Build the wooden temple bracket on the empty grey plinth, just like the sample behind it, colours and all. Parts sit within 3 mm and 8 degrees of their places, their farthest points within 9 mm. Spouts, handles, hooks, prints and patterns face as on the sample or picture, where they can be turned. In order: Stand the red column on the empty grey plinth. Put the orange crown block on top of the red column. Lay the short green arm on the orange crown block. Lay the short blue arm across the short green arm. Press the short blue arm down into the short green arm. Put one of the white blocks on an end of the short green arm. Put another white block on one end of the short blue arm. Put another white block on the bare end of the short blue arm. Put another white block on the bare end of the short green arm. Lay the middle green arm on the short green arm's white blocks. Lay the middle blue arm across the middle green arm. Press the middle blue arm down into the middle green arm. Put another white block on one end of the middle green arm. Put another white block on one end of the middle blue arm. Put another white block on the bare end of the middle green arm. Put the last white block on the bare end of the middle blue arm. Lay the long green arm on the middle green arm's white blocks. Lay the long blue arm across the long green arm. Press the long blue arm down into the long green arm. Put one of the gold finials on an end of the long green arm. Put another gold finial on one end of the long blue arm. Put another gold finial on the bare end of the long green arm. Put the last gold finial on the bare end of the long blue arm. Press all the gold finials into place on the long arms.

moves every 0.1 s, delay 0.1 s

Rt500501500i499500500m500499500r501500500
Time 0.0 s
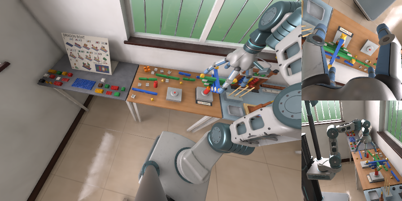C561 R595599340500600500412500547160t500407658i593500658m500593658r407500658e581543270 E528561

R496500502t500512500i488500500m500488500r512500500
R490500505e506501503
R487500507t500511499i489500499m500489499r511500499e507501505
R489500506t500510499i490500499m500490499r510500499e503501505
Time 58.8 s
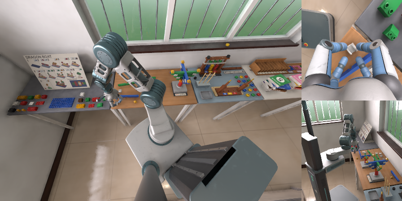C561 R424685352500600500501500600040t500470657i530500658m500530657r470500657e461559338 E464561

R500514500
R500513499
R500510500
R500507500
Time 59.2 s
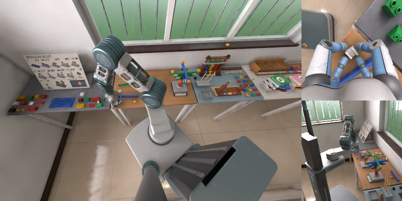C561 R424691351500600500501500600040t500470657i530500658m500530657r470500657e458563339 E464561

R500504500
Ri501500500
hold
Rm500501500
Rt500504500i496500500m500496500r504500500
hold
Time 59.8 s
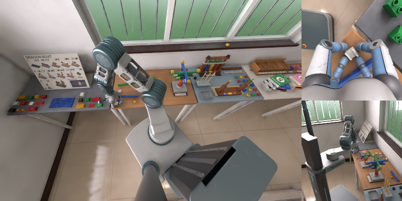C561 R424691352500600500501500600040t500471657i530500657m500530657r470500657e457563339 E464561

Rt500504500i496500500
Rt500504500i496500500m500496500r504500500
Rt500504500i496500500m500496500r504500500
R501502501t500504500i496500500m500496500
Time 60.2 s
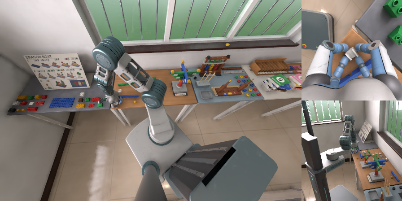C561 R424691351500600500501500600031t500475657i525500657m500525657r475500657e457563339 E464561

Rt500502499i497500499m500497499r503500499
Rt500505498i492500497m500493497r507500497
Rt500507497i488500495m500489495r511500495
Ri489500495
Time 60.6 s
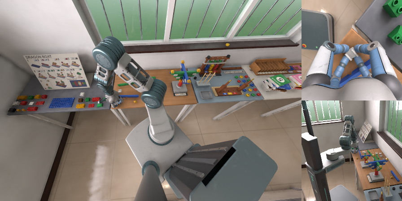C561 R424691352500600500501500600025t500478657i522500657m500522656r478500656e457563339 E464561

R501500500
R502492500
R504482501
R513473502
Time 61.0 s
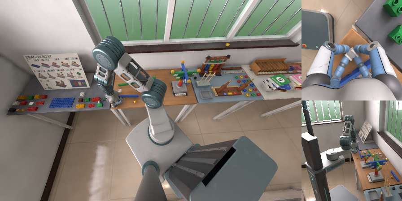C561 R425689352500600500501500600024t500479656i521500656m500522656r478500656e460561339 E464561

R523468504500499500500
R532467506500498500500
R538467507
R542468508500498499500
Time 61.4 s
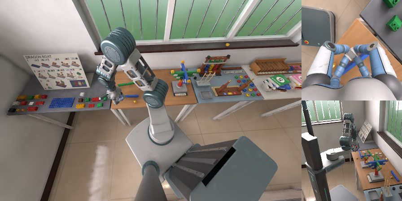C561 R435676354499600500500500600024t500479656i521500656m500522656r478500656e477551336 E464561

R543469508500497499500
R544471509
R545473509499498499500
R546474509499497499500e553493489
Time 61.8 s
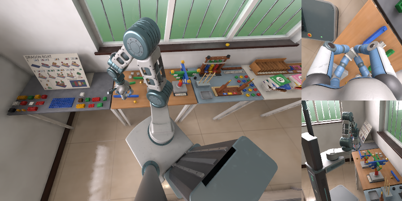C561 R453663357499600501497499600024t500479656i521500656m500522656r478500656e499544332 E464561

R546475509500497499500e553495488
R547476509500497500500e551497486
R547478509
R548480509499498499500
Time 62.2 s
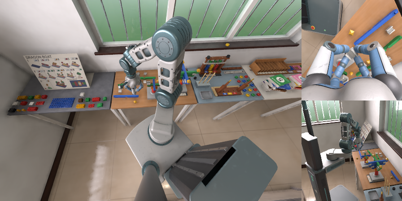C561 R473653361499600500492500600024t500479656i521500656m500522656r478500656e521543325 E464561

R549482510499498499500
R549486510500498499500
R548491509500498499500e527500484
R540500508
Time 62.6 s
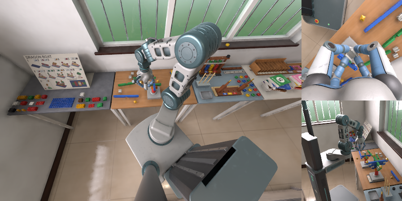C561 R494646365499600500489500599024t500479656i521500656m500522656r478500656e535543317 E464561

R531508506
R518514504
R508515502
R503512501e500501508
